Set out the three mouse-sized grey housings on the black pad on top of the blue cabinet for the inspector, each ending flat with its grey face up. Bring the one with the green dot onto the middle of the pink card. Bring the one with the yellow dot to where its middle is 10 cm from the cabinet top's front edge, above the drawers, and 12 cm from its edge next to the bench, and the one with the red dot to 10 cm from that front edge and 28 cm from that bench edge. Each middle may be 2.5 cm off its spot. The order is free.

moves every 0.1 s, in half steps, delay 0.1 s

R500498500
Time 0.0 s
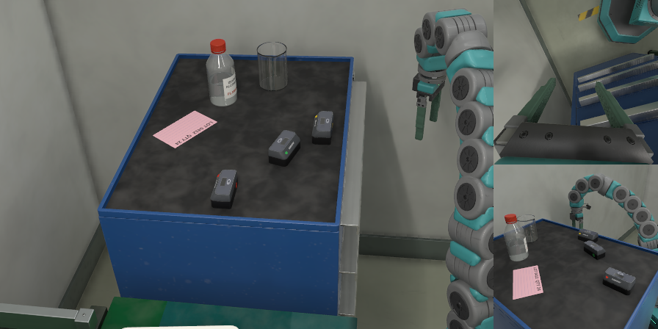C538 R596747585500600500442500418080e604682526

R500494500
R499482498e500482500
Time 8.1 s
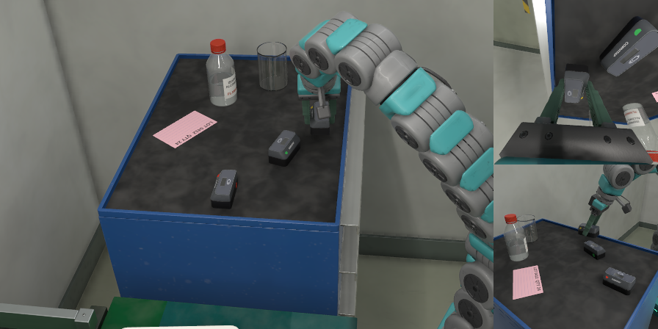C538 R524701536504591542400502506039e562655466

R482484476495462496500
R479486476495464496500
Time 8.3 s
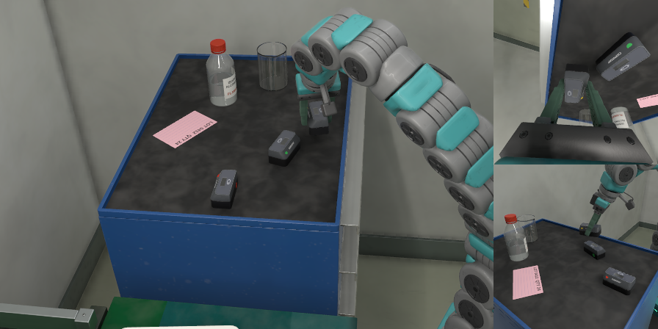C538 R523700534501592540400503495039e564653466

R479488476496464498500
R479490476494464499500
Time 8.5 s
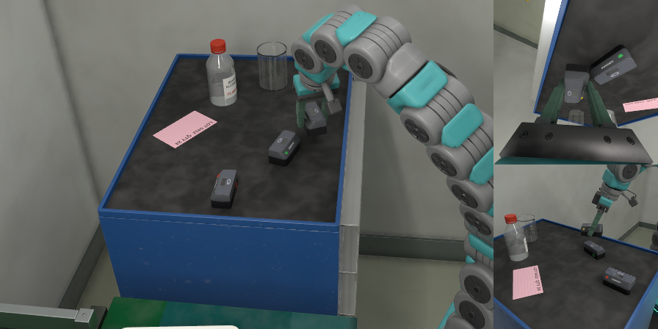C538 R520698530496592538403505478039e565652466

R479492473494464499500
R479496473496462498500
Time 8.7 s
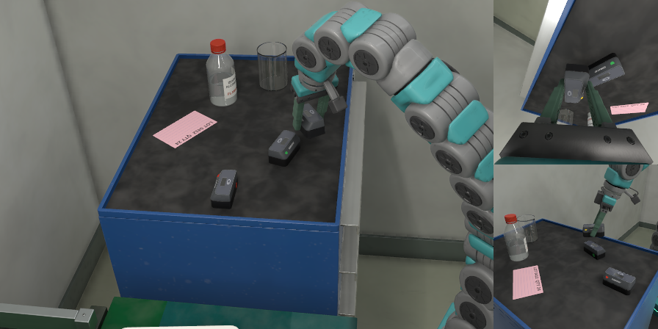C538 R517697527491593535407504464039e567651466

R480498470497462500500
R480498470496464501500
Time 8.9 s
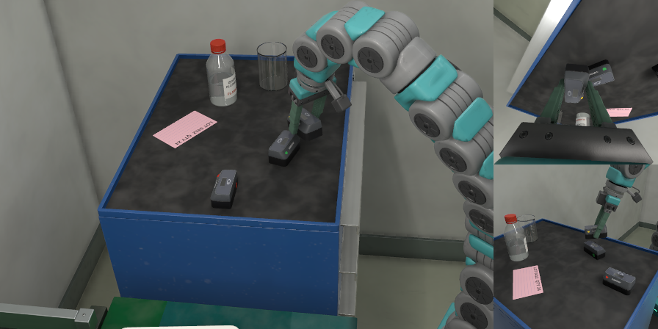C538 R515697524487594532413505451039e568650467

R484498469496464501500
R489500468496462501500
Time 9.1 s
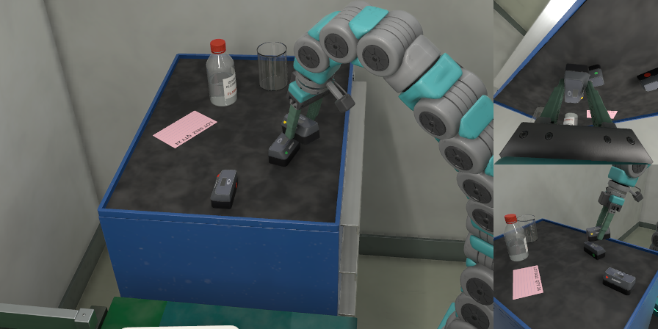C538 R512697521482594529421504439039e570650467

R490500467497462502500e518498494
R492500466497464502500e517498492
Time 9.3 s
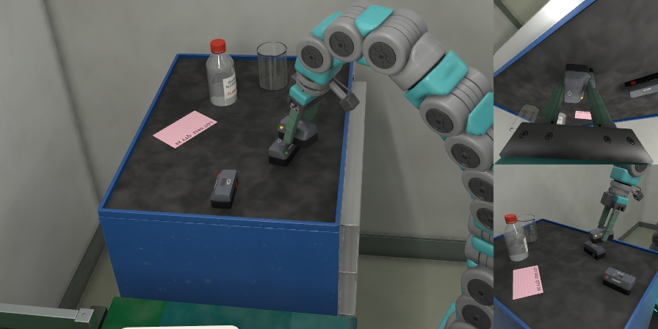C538 R511697517478594524431502428039e573649467

R493498465498464501500e522496499
R493498465500464503500
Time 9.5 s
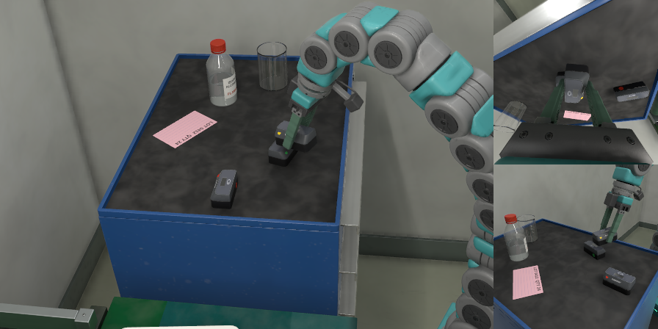C538 R510697514475594522438502421039e574649466

R495500466498464504500
R495500466498462504500
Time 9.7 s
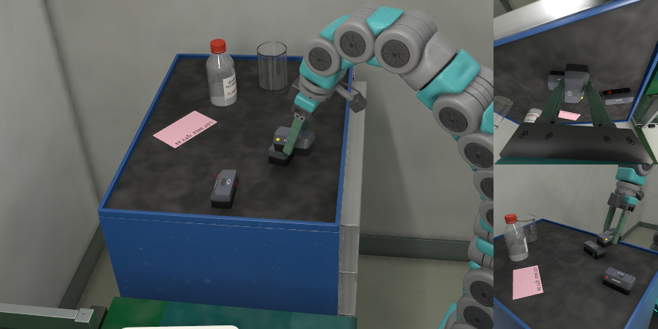C538 R509697509470594517453501412039e577649466

R495502466499462506500
R495506466499464506500
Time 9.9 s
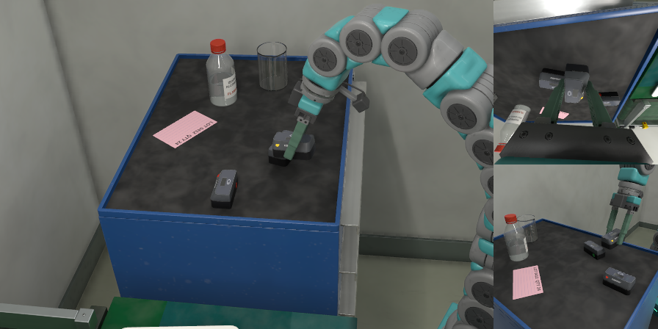C538 R508697505467594512467500406039e580648467

R496512468499464506500
R495516471501464504500
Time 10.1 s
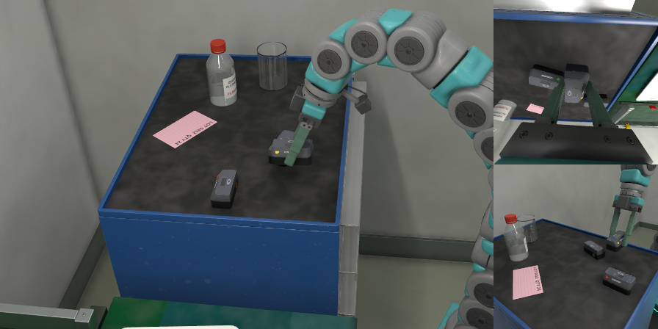C538 R507698502464593507480499402039e583648468

R497520477501464504500
R498526481500464507500
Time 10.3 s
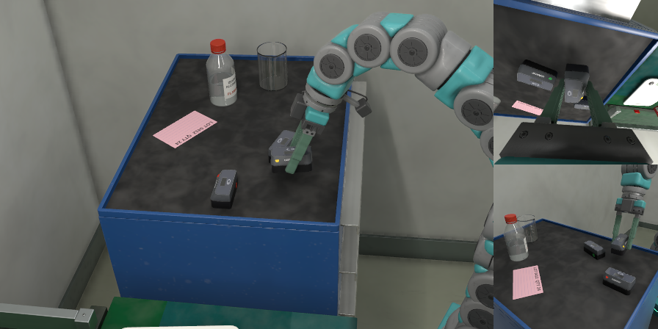C538 R507700498461592502494499400039e585648469

R499530488500468507500
R502530496501476504500
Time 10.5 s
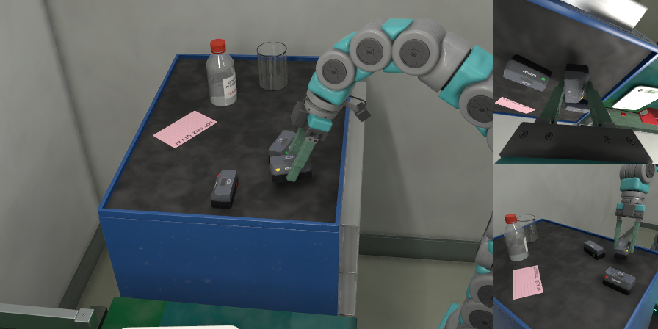C538 R506703497460591497505499400039e587649471

R502526499501486502500
R503518500500496500523
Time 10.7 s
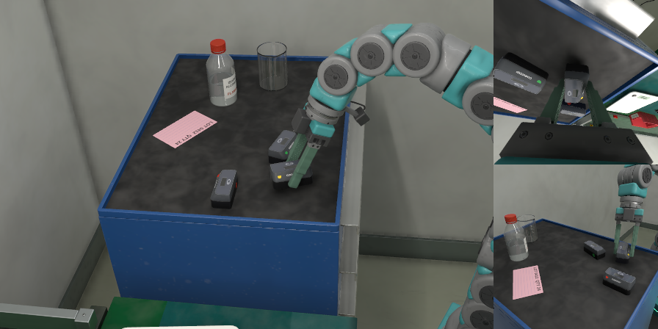C538 R506707496458591493516500401039e589650474

R501508502500500500500
hold
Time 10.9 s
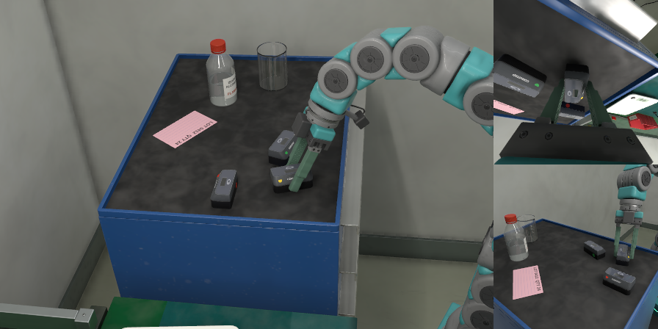C538 R506709496458591493517500401039e590651474

hold
hold
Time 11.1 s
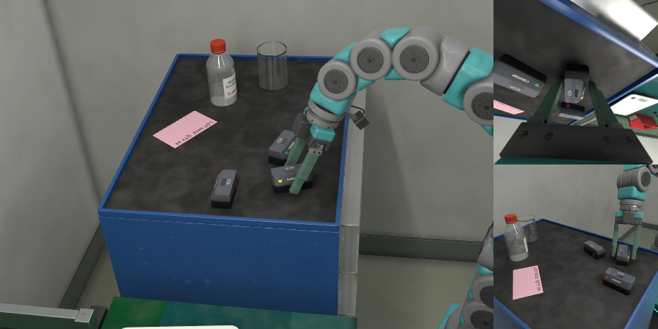C538 R506709496458591493517500401056e590651474

hold
hold
